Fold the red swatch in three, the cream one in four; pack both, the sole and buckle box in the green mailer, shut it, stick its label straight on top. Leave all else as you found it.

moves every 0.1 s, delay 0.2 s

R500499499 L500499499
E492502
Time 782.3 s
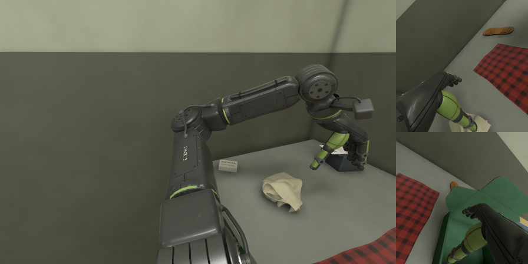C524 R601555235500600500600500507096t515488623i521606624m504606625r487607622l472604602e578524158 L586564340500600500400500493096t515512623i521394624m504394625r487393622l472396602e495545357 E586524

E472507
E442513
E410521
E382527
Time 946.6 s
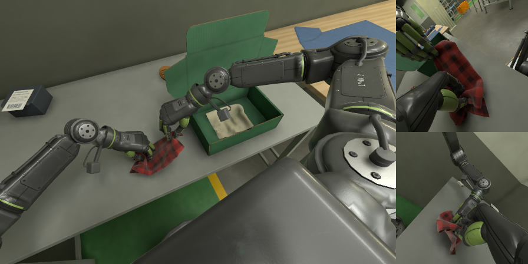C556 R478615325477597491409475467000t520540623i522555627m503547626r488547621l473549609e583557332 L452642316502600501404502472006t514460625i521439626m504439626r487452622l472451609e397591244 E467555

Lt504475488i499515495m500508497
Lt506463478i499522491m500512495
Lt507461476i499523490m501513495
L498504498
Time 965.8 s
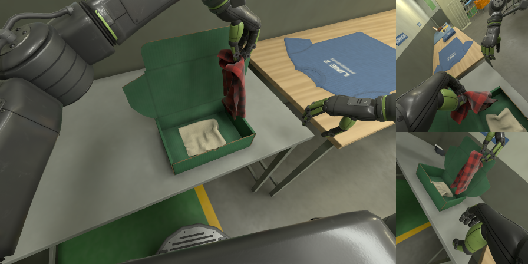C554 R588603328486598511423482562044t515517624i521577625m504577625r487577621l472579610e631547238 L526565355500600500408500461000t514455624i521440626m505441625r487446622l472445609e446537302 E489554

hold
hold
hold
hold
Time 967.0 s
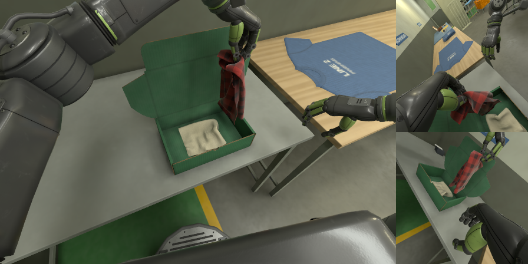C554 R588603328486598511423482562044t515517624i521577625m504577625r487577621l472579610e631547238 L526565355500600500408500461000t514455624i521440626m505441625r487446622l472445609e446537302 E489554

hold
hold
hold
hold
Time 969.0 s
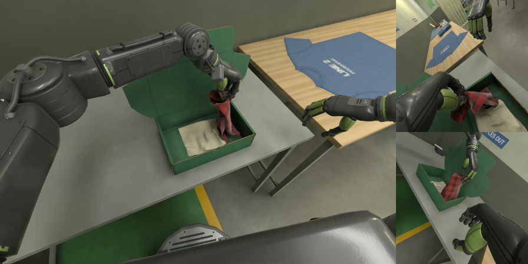C554 R588603328486598511423482562044t515517624i521577625m504577625r487577621l472579610e631547238 L518604352500600500408500461000t514455624i521440626m505441625r487446622l472445609e433552302 E489554

L476522490
L476521489500500501500
L475521489
L475521488499500501500
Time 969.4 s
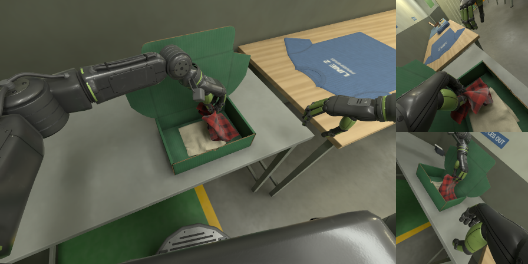C554 R588603328486598511423482562044t515517624i521577625m504577625r487577621l472579610e631547238 L509612348500600500408500461000t514455624i521440626m505441625r487446622l472445609e422557300 E489554

L475520489499500501500
L475520489499500502500
L475520489499500502500
L477518490499500502500
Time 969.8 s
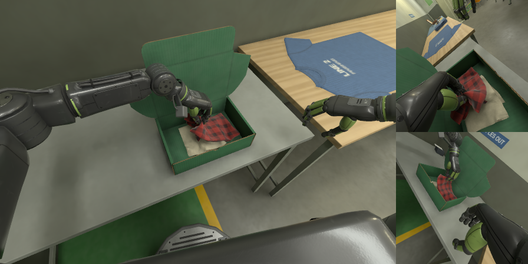C554 R588603328486598511423482562044t515517624i521577625m504577625r487577621l472579610e631547238 L497623343497600499408497461000t514455624i521440626m505441625r487446622l472445609e413562296 E489554

L479515491499500502500
L481515491499500502500
L483514492
L486510494500500501500
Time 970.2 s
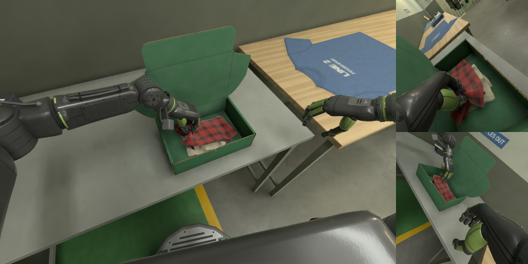C554 R588603328486598511423482562044t515517624i521577625m504577625r487577621l472579610e631547238 L489630339495600497408494461000t514455624i521440626m505441625r487446622l472445609e407565292 E489554

L490506496500500501500
L495503497
hold
hold
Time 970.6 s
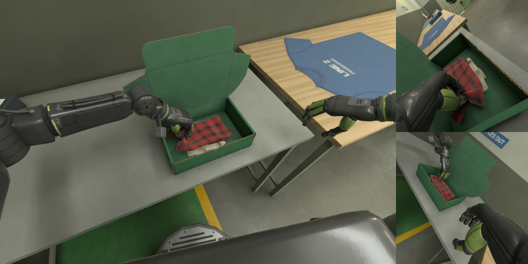C554 R588603328486598511423482562044t515517624i521577625m504577625r487577621l472579610e631547238 L485634338494600497408493461000t514455624i521440626m505441625r487446622l472445609e404567290 E489554

hold
Lt504478489i499514494m500506497r500499500l500498500
Lt502495496i499504497m500499499r500492501l499492501
Lt501515500i500493499m500491500r500487500l500488500
Lt501522501i500488500m500489500r500484500l500485500
Lt501524502i500487501m500490501r500490499
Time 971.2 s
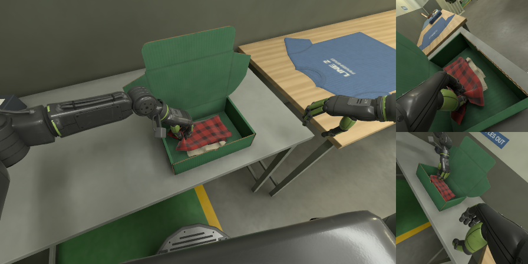C554 R588603328486598511423482562044t515517624i521577625m504577625r487577621l472579610e631547238 L485634338494600497408493461001t514456623i521440625m504439625r487442622l472440610e404567290 E489554

Lt500513501i500493501r500494500l501493500
Lt500504500i500499500m500499500
Lt500499500
hold
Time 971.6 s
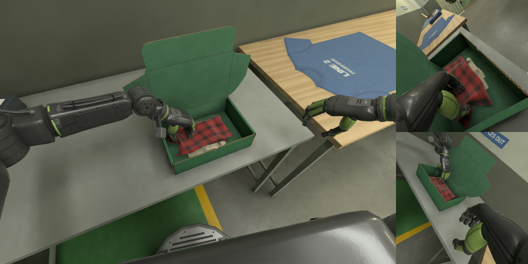C554 R588603328486598511423482562044t515517624i521577625m504577625r487577621l472579610e631547238 L485634338494600497408493461036t515479625i521428626m504428625r487429622l472427610e404567290 E489554

hold
hold
hold
L499498499
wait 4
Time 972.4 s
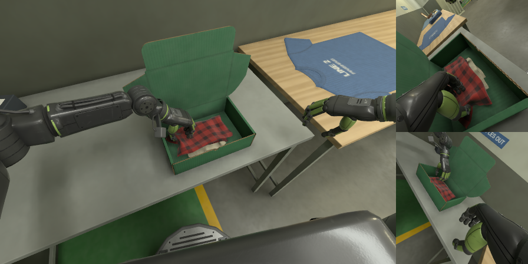C554 R588603328486598511423482562044t515517624i521577625m504577625r487577621l472579610e631547238 L485633338494600497408493461034t515478625i521429625m504429625r487428622l473426610e404567290 E489554

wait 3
L500495499t500503500i500497500m500497500r500497500l500497500
L500490499e500492502
L501481500
L502472500501500499500
L502466500501500498500
L501465500
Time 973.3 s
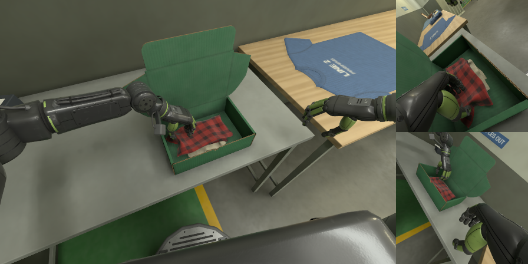C554 R588603328486598511423482562044t515517624i521577625m504577625r487577621l472579610e631547238 L486626338495600498408494461039t515480625i521426625m504426625r487425622l473423610e403562290 E489554

L501470500500500499500
L501479499500500499500
L501488499
L500494499
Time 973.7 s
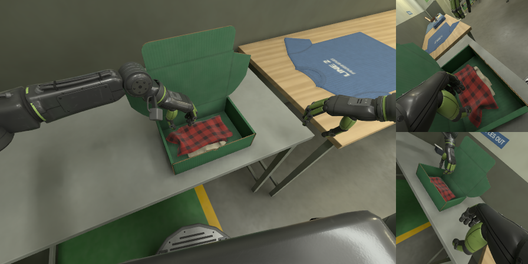C554 R588603328486598511423482562044t515517624i521577625m504577625r487577621l472579610e631547238 L486614338496600498408496461039t515480625i521426625m504426625r487425622l473423610e402557290 E489554

hold
hold
E502500
E516499
E543496
